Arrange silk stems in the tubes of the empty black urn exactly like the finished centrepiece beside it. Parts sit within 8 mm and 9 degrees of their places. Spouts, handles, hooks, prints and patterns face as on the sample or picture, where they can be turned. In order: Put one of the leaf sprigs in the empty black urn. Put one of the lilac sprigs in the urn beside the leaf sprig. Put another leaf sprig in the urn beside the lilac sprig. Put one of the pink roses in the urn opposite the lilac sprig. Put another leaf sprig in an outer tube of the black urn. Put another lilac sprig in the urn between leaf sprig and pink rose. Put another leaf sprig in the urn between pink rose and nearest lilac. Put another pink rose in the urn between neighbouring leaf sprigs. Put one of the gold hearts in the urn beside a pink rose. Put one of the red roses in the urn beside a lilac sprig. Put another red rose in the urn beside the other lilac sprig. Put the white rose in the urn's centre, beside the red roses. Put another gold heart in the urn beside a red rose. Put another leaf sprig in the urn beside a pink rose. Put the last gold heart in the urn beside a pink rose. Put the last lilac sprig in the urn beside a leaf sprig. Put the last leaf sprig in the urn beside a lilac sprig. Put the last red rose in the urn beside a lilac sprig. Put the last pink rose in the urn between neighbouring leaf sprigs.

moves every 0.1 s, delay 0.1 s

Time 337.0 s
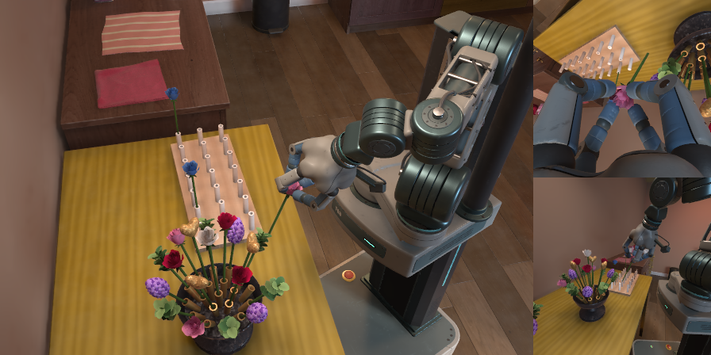C545 R520687421450580533420472446030t500476657i520500657m500525658r481500655e596623442

R502509453502489511500t500507498i492499497m502488495r503499499
R489514461501490510500t500508497i491499496m502486494r505499498
R483518471500492508500t500510496i489499495m502485493r507499497
R483520483500495505500i487499494m502483493r508499496e497497479
R487519492t500511495m502483492r508499496e501498483
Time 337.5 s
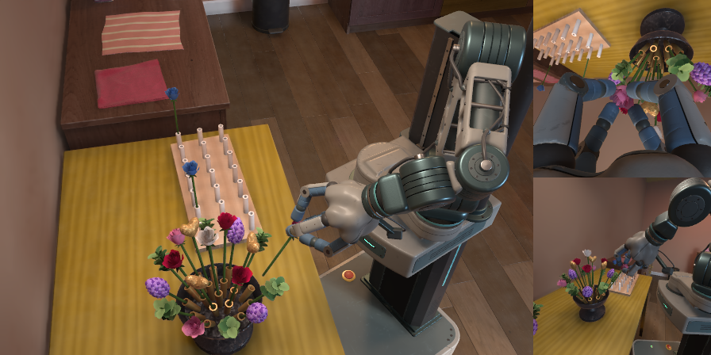C545 R517693401432569526436461434030t500476657i521500657m500525657r481500656e592620431

R493512498m502483492r508499496
Rm502483492r507499496
Rt500509497i490499495m502486494r505499498
R500500501t500507497i492499496m502488495r502499499
Ri492499496m502488495r502499499
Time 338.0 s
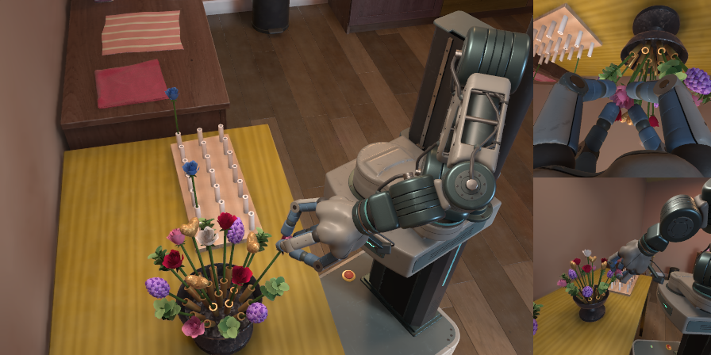C545 R515697399431568525437461433030t500476657i520500657m500525657r481500656e592620429

R500500501501500500500i491499496m502488495r503499499
R500501501503501499500i491499496m502488495r503499499
R500501500503502499500i491499496m502488495r503499499
R500501500503502499500t500508497i491499496m502488495r503499498
R499502500i491499496m502488495r503499498
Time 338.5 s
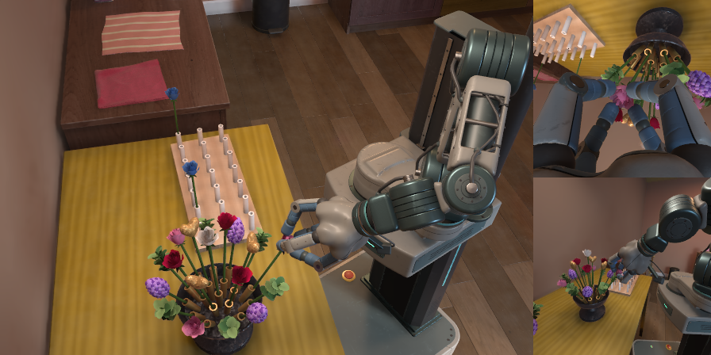C545 R515698400432568528435463433030t500476657i520500657m500525657r480500656e591620426

R497506500i491499496m502488495r503499499
R494511499i491499496m502488495r503499499
R492514499i491499496m503488495r503499499
R492515498i491499496m503488495r503499499e497501485
R492514498500500501500i491499496m503488495r503499499e498502485
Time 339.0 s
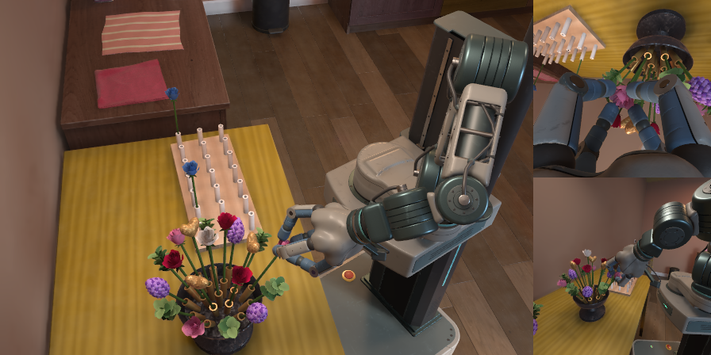C545 R512703399433568530435465433030t500476657i520500657m500525657r480500656e589620421

R495512499t500509496i490499495m503487494r503499498e498503488
R496510499500500501500t500508497i491499496m503488495r503499499e499503492
R498507500499500501500i491499496m503488496r502499499e500502495
Ri491499496m503488495r502499499
Ri491499496m503488495r503499499
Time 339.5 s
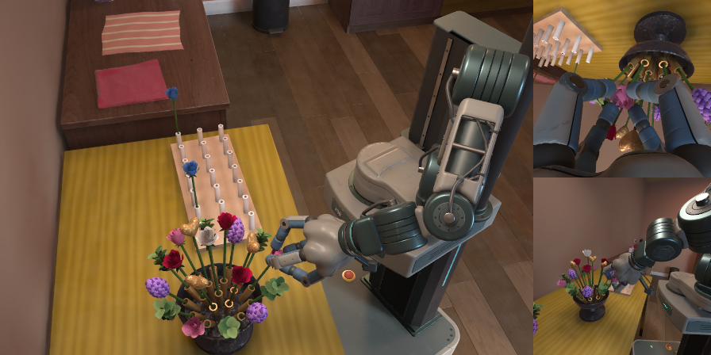C545 R510708399432567530435463434030t500476657i520500657m500525658r480500656e588621416

R500500500i491499496m503488495r503499499
Ri491499496m503488495r502499499
Rt500507497i493499497m502491496r502499499
Rt500503499i497500499m501496499r501500500
R501499500t500499500i501500500m500501500r499500500
Rt500497500i503500500m500503500r497500500
R502498499t500495500i505500500m500505500r495500500
R505494497t500484500i518500500m500515500r483500501
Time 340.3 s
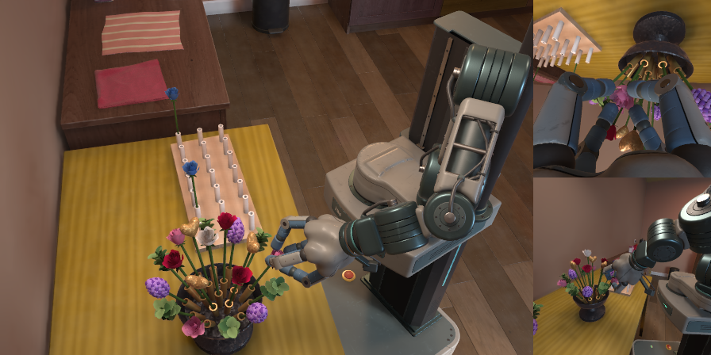C545 R510708399432567529435463434035t500473657i523500657m500527658r478500656e589621417

R510490496t500487500m500513500r483500501
R515482494499499500500
R517473493498498499500r493500501
R515462493495497498500
R511454494493496496500
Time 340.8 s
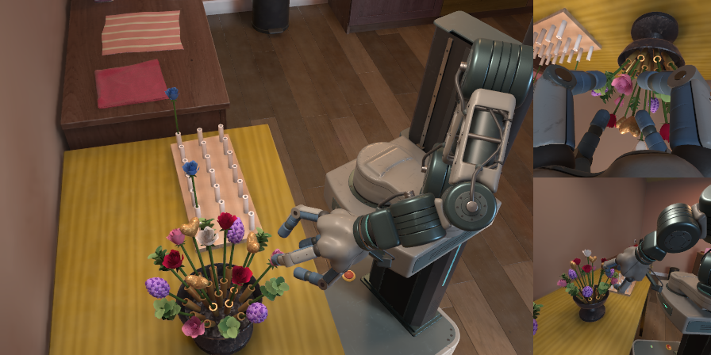C545 R517698396432568526436462433062t500460657i540500657m500541658r461500657e594620426

R505451496492496494500r499500500
R500452498493496493500
R497460498495497494500m500499500
R498470499497498497500
R499483499
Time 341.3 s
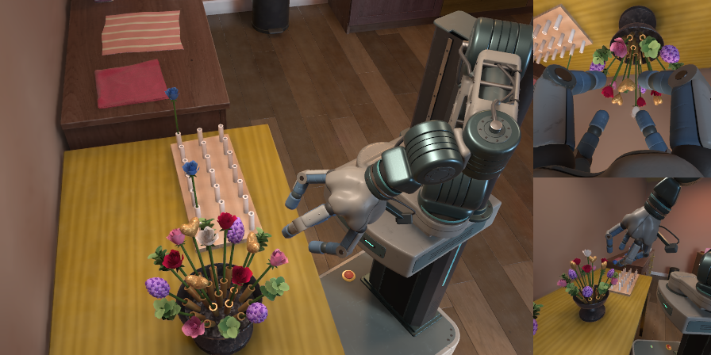C545 R519675393438577513437460433062t500460657i540500657m500541658r459500658e597620436

R499494500500500500500
hold
hold
hold
hold
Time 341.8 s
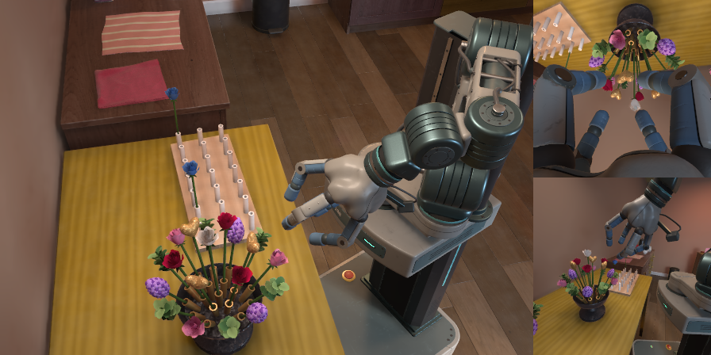C545 R519673393438577512437460433062t500460657i540500657m500540658r459500658e597620436

hold
hold
hold
hold
hold
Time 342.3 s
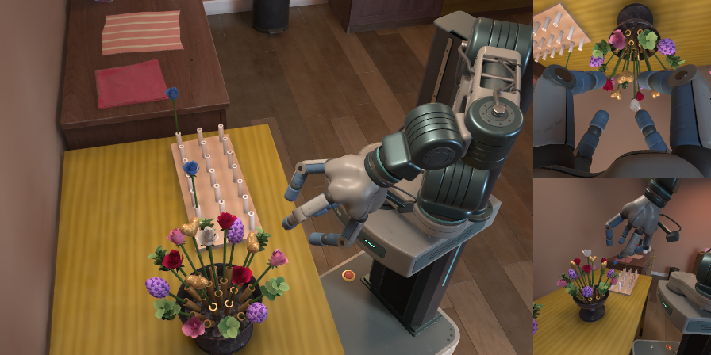C545 R519673393438577512437460433062t500460657i540500657m500540658r459500658e597620436

hold
hold
hold
hold
hold
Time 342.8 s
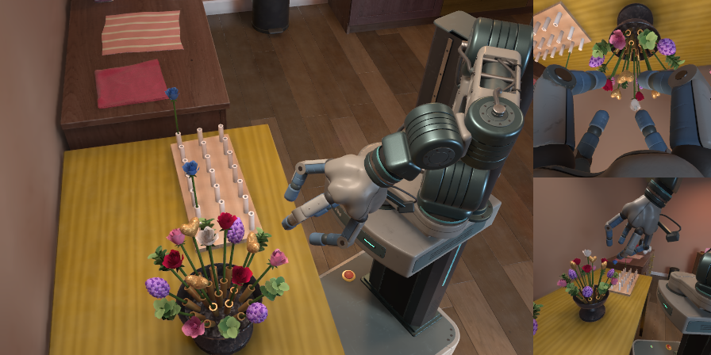C545 R519673393438577512437460433062t500460657i540500657m500540658r459500658e597620436

done
